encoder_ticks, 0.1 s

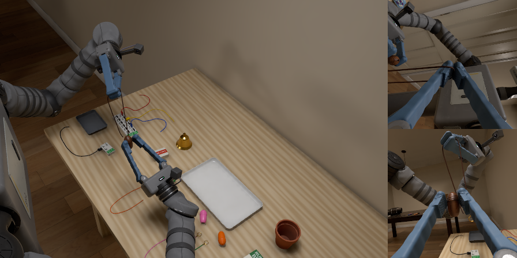R joints 53 25 -86 89 -10 69 -145, 389 119 1035, -33 83 45, 93 37 0, 21. L joints 24 38 8 117 -85 112 -10, 369 187 1178, -19 -98 -10, -39 -2 92, 0. Camera 231 -620 1830, 31 64 -70, 92 -39 5
2654,2338,1065,3060,1931,2837,399,21,2320,2475,2144,3376,1083,3323,1939,0

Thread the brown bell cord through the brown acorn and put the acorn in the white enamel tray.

2602,2295,1095,3027,1938,2895,348,1,2442,2474,2125,3344,1115,3317,2046,0
